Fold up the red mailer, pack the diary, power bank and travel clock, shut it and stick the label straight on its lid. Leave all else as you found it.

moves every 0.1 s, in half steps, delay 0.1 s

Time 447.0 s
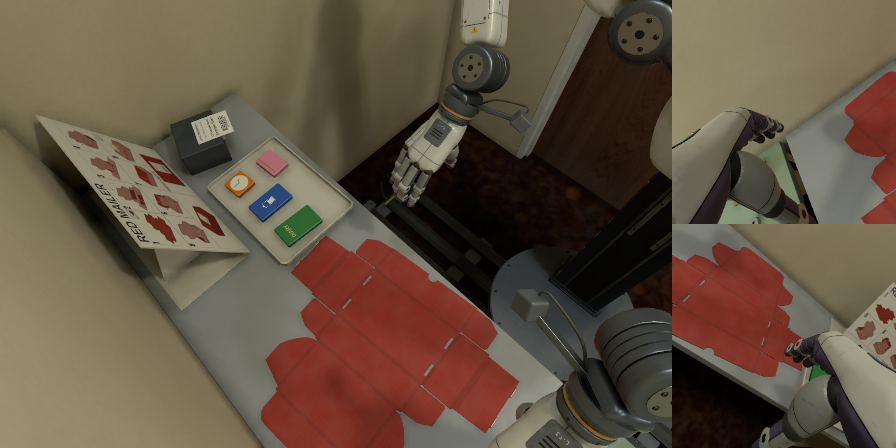C562 R529687368500600500426500433096t515488623i521606624m504606625r487607622l472604602e554586448 L535656253500600500574500567096t515512623i521394624m504394625r487393622l472396602e623648247

hold
B500496500
B500487500
B500474500
B500460501
B500450501
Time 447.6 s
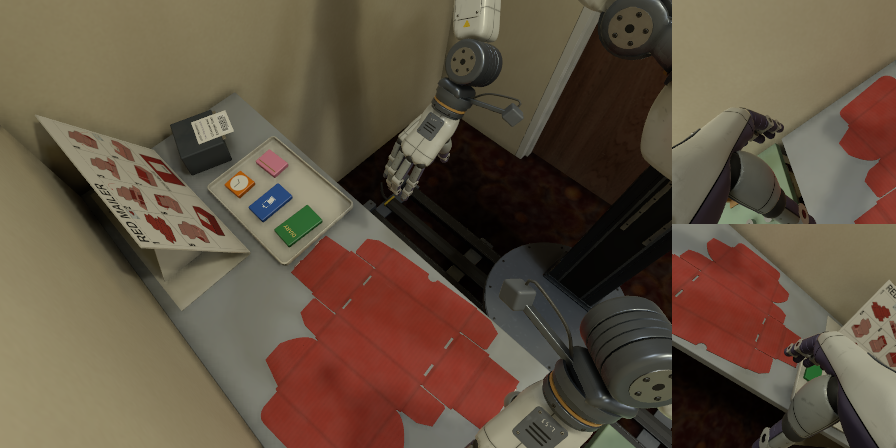C562 R524686372499600500426500433096t515488623i521606624m504606625r487607622l472604602e550586452 L530656258500600501574500567096t515512623i521394624m504394625r487393622l472396602e619648252

B500443501
B500439501
B500438501
B500440501
B500446501
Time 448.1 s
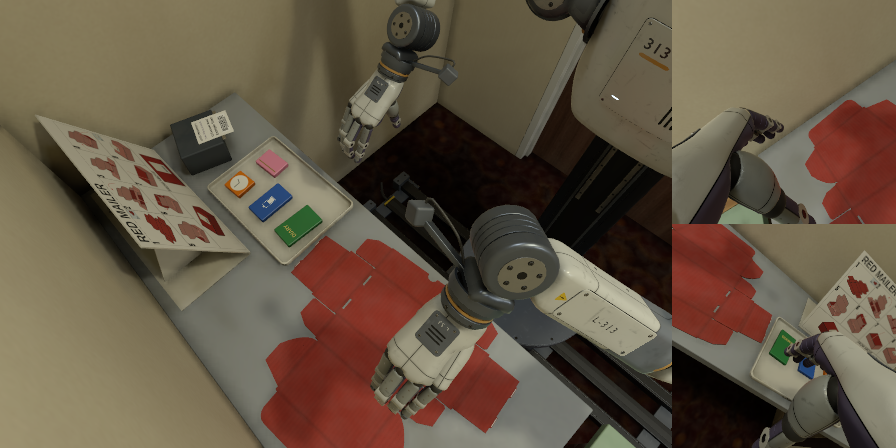C562 R502687397500600500426500433096t515488623i521606624m504606625r487607622l472604602e529586475 L508656282500600500574500567096t515512623i521394624m504394625r487393622l472396602e599648275

B500453501
B500464500
B500475500
B500488500
hold
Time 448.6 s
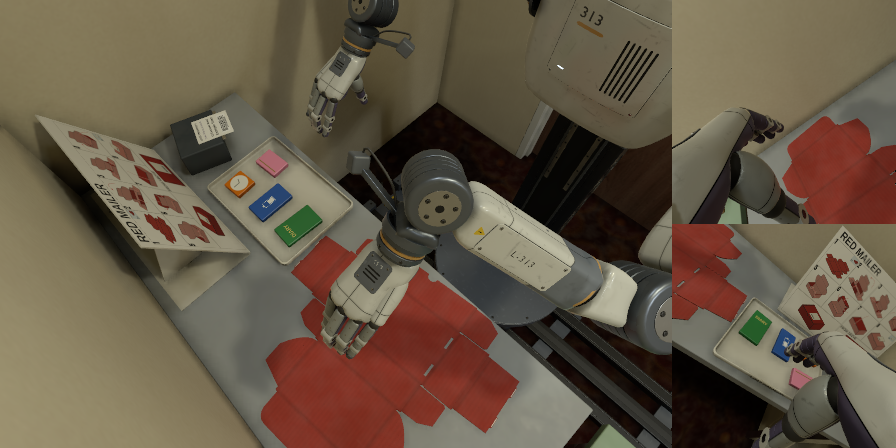C562 R487687413500600500426500433096t515488623i521606624m504606625r487607622l472604602e513586492 L494656298501600500574500567096t515512623i521394624m504394625r487393622l472396602e583648292

hold
Lt501500500i500499500 B500499500
Lt524485503i501491496m500495499r500499500
Lt552455494i502480490m500483497r499490497l499497498
Lt556427475i505465476m500470490r498479491l496495496
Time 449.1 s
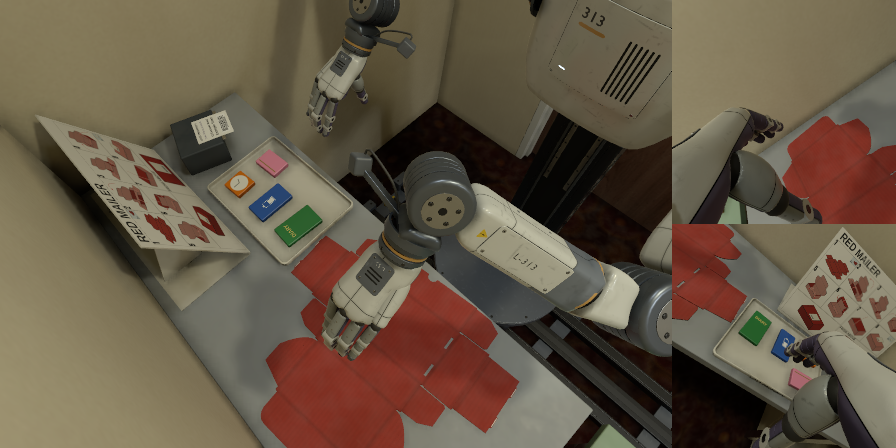C562 R488687412500600500426500433096t515488623i521606624m504606625r487607622l472604602e513586493 L494656298500600500574500567096t531503625i522390623m504390625r487392621l472396602e582648293

Lt526414457i505469475m500464481r496476486l491488490
Lt492430459i503484485m500473482r496476482l490483484
Lt480460475i501495494l492485485
Li500501500m501497497r499495496l497495495
Lt494500501i495516515m500512509r500505504l499498498
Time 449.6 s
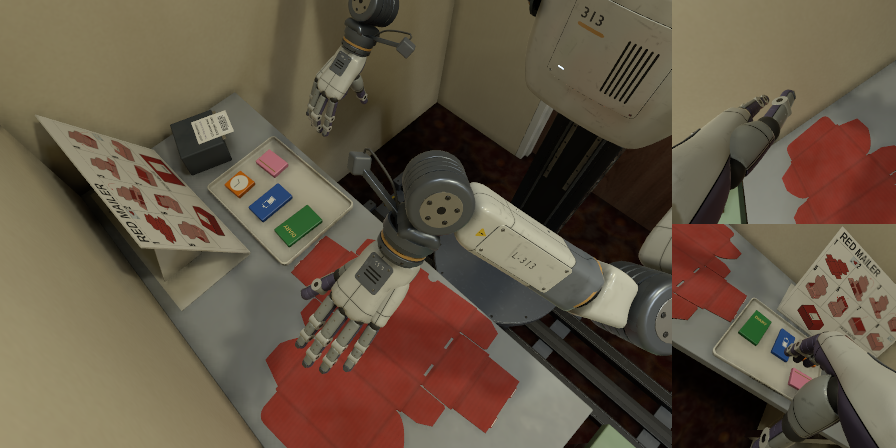C562 R488687412500600500426500433096t515488623i521606624m504606625r487607622l472604602e513586493 L494656298500600500574500567034t563401577i526357598m504348604r483358601l461380589e582648293

Lt495514510i490546529m499553521r501533518l501513509
Lt487529512i492577526m500593498r505579508l507550515
Lt476540505i496574510m502585463r507590467l514576490
Lt469540494i500546498m503547452r505559450l514561462
Li501519496l513525459
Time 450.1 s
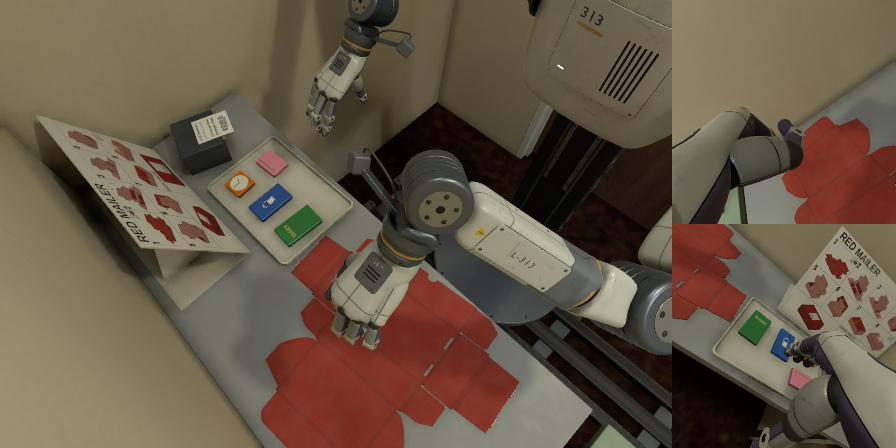C562 R488687412500600500426500433096t515488623i521606624m504606625r487607622l472604602e513586493 L494656298500600500574500567000t539434587i516441627m505451593r489454593l469451593e582648293

Lt489513497i501506498r501502487l504503479
Lt497504499m500501497r500500494l500500493
Lt498503499i500502499
R496502501 Li500501500
R488504500498502500500
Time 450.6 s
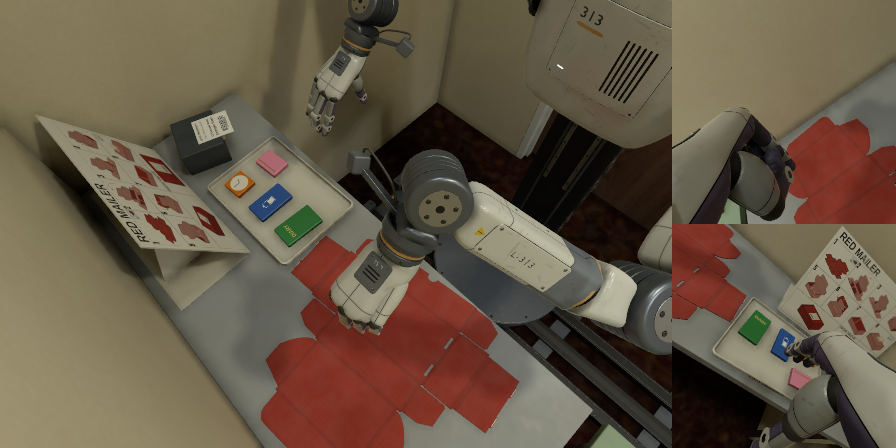C562 R487687412500600500426500433096t515488623i521606624m504606625r487607622l472604602e513586493 L494656298500600500574500567000t522455581i517452624m506457575r490460567l477461560e582648293

R477508497496506501500e496530513
R467512497496508501500e495546521
R461518496496510501500e491556518
R454524493496512501500e486566516 Li500499500
R451530485496510501500e482580513
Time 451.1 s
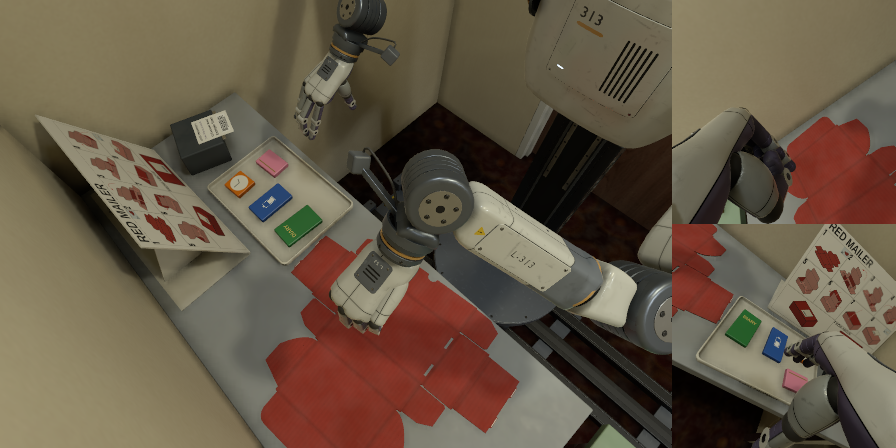C562 R479690412499600497422498438096t515488623i521606624m504606625r487607622l472604602e511595496 L494656298500600500574500567000t521456581i517453624m506457575r490460567l477461560e582648293

R452536479496510499500e476584502 Li500499500
R455542471497508494500e473592494
R459548458499506494500e467600481
R463550445499502492500e463602467
R469550432500498490500e460598454
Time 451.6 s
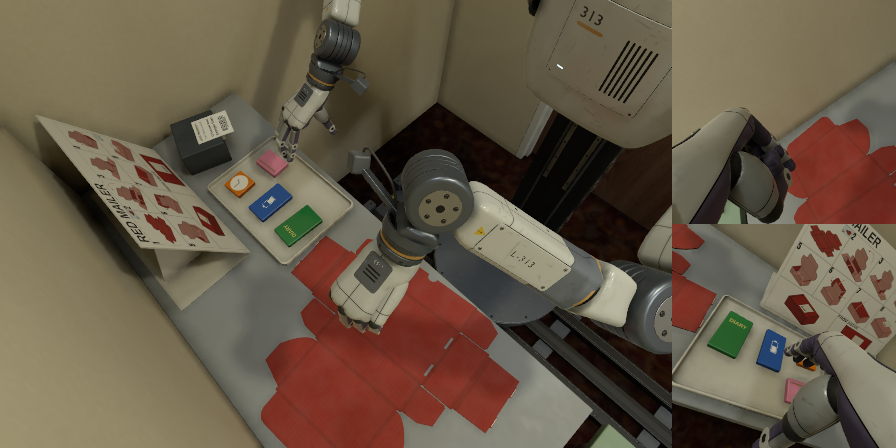C562 R468701403503600494417499444096t515488623i521606624m504606625r487607622l472604602e504618496 L494656298500600500574500567000t521456581i517452624m506457575r490460567l477461560e582648293

R477546419503494491500e456588436
R486540407505490491500e454578422
R495536400507486491500e457568416
R502526392507482493500e457554403
R506516392507480495500e460538401
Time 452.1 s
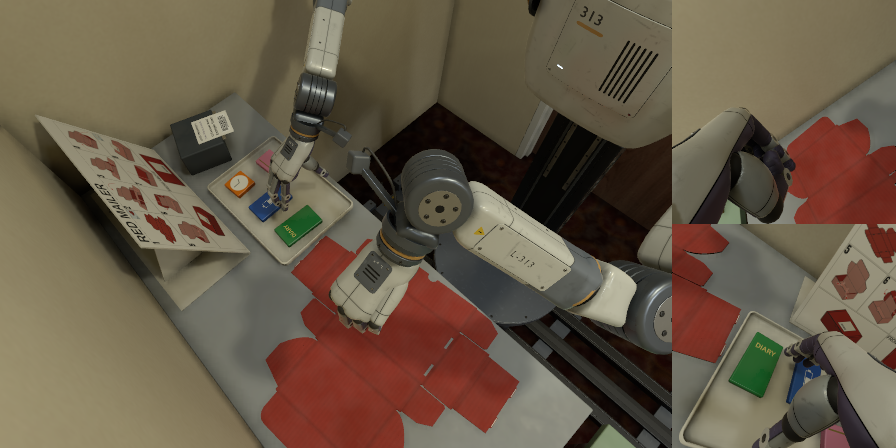C562 R464713380514599499423510437096t515488623i521606624m504606625r487607622l472604602e493641478 L494656298500600500574500567000t521456581i517452624m506457575r490460567l477461560e582648293

R510506397510478496500e466526400
R515498403510478498500e471514401
R515492413508478501500e478508410
R514488421509480503500e483502418
R514488435509482503500e487494427
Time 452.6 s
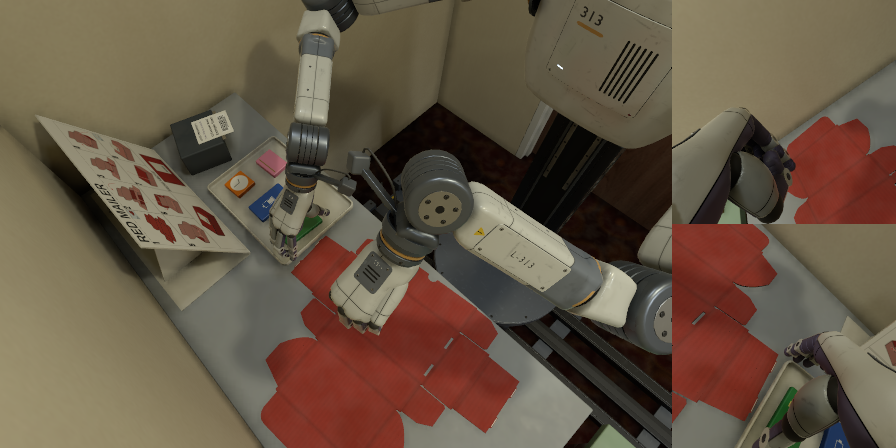C562 R467713354515598510438517424096t515488623i521606624m504606625r487607622l472604602e484648451 L494656298500600500574500567000t521456581i517452624m506457575r490460567l477461560e582648293

R512486446507486503500e491492439
R508488460504490501500e493490457
R506492475502492502500
R504496487502496502500
hold
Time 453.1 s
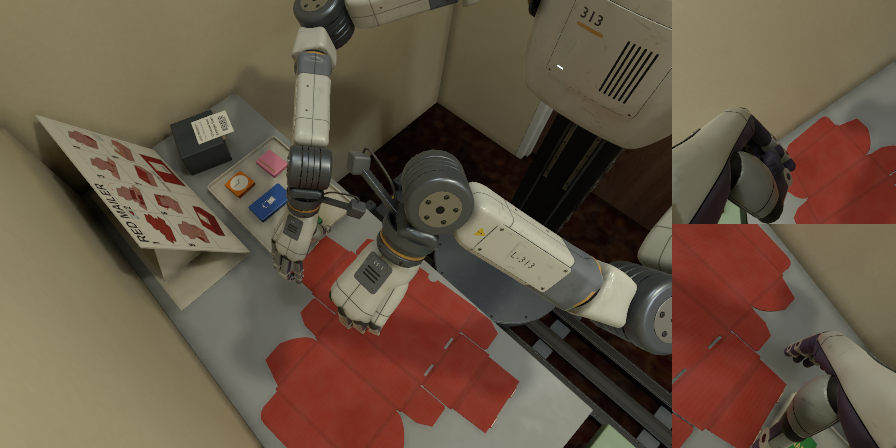C562 R469710343512598517446521418096t515488623i521606624m504606625r487607622l472604602e481646437 L494656298500600500574500567000t521456581i517452624m506457575r490460567l477461560e582648293

hold
hold
R494508499t500509501i500491501m500491500r500491500l500493504 L524532482495504507500e544516469
R488516498t500512501i500488501m500488500r500488500l500491505 L547564466492508511500e585538448
R489522494t500514501i500487500m500488500r500488500l501491504 L560580456490508514500e600560456
